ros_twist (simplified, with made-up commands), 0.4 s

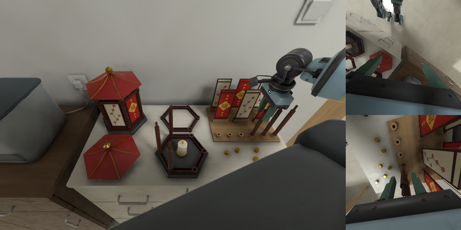R 358 -516 159, 0 0 -100, 92 -39 0, 41. L 269 226 372, 0 0 -100, 0 100 0, 110. Base. Head -23 46. Camera 109 -31 578, 64 -27 -72, -39 -92 0

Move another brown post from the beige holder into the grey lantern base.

right_twist: {linear: {x: -0.004, y: -0.010, z: 0.000}, angular: {x: 0.01, y: -0.01, z: 0.00}}
right_gripper: {position: 0.041}
left_twist: {linear: {x: 0.000, y: 0.000, z: 0.000}, angular: {x: 0.00, y: 0.00, z: 0.00}}
left_gripper: {position: 0.110}
cmd_vel: {linear: {x: 0.000, y: 0.000}, angular: {z: 0.000}}
head: {pan: 0.00, tilt: 0.00}
